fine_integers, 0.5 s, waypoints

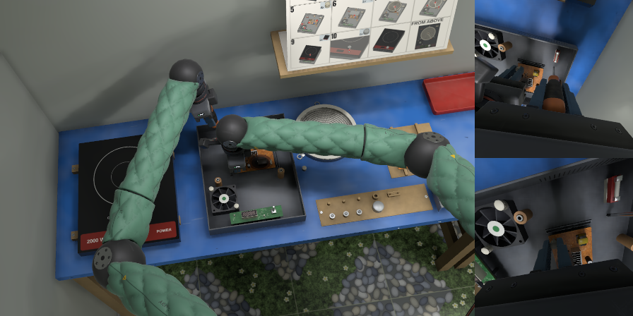R 782 200 46, 0 -1 -100, 99 -13 0, 13. L 904 240 152, -6 -20 -98, 99 -13 -3, 29. Base. Camera 105 317 1415, 46 -8 -89, -26 -96 -5
78245,20000,4616,23522,20738,-78,1306,90421,23986,15212,22647,19902,-2691,2885,0,0,0

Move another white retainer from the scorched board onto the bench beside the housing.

77869,19433,6521,23435,20880,-15,6,90535,24123,15813,22724,19897,-2691,0,5,4,7
